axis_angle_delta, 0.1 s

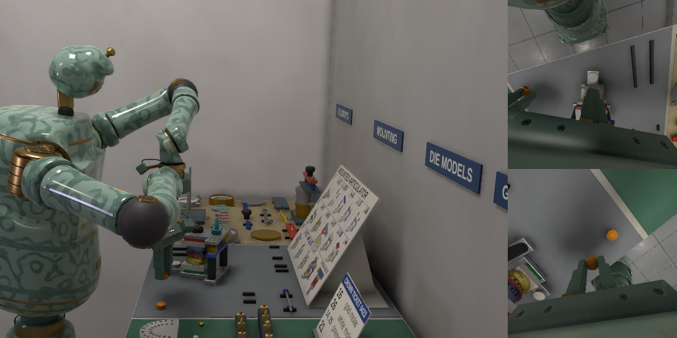R 332 -144 918, 1 0 -100, -53 -85 -1, 21. L 340 38 994, 0 -1 -100, 49 87 -1, 0. Base. Camera 441 -1476 1426, 7 98 -19, 100 -7 3

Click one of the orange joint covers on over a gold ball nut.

right position: 1.1 1.0 4.9; rotation: 0.00 0.02 1.00 1.5; gripper: 1.0
left position: 0.0 0.0 0.0
base: 0.0 0.0 0.0
